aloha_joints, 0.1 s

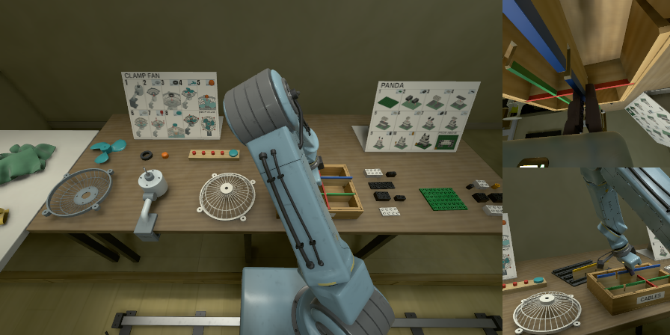R joints -42 42 -49 123 5 31 72, 479 -41 76, 1 -42 -91, 100 1 1, 4. Torso joints 510. Camera 17 186 674, 65 1 -76, 2 -100 0
[-0.738, 0.736, -0.861, 2.147, 0.083, 0.548, 1.249, 0.06, 0.510]

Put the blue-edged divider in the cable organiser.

[-0.731, 0.745, -0.852, 2.149, 0.093, 0.534, 1.252, 0.00, 0.510]
